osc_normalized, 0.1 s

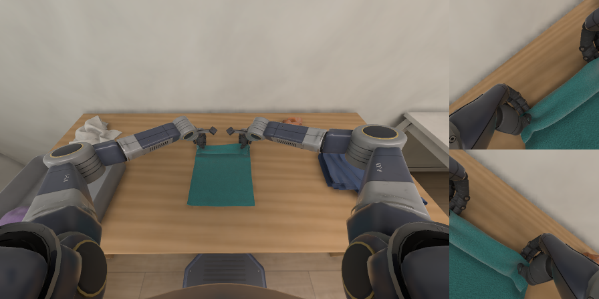R 598 -90 832, -9 8 -99, 100 5 -8, 7, tips 17 40 122, 21 61 125, 4 62 125, -12 58 122, -28 59 109. L 600 111 832, -9 -8 -99, -99 6 9, 5, tips 17 -40 123, 21 -60 125, 4 -59 125, -13 -57 122, -27 -58 110. Base. Head 0 52. Camera 110 0 1426, 62 0 -79, 0 -100 0

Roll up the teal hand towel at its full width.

[-0.015, -0.001, 0.025, 0.007, -0.077, -0.006, 1.00, 0.000, 0.000, 0.000, 0.000, 0.000, 0.000, 0.000, 0.000, 0.000, 0.000, 0.000, 0.000, 0.000, 0.000, 0.000, -0.018, -0.004, 0.023, 0.001, -0.078, 0.003, 1.00, 0.000, 0.000, 0.000, -0.001, 0.013, 0.000, 0.000, 0.000, 0.000, 0.006, 0.008, -0.005, -0.001, 0.009, 0.000, 0.000, 0.000, 0.000, 0.000, 0.000]
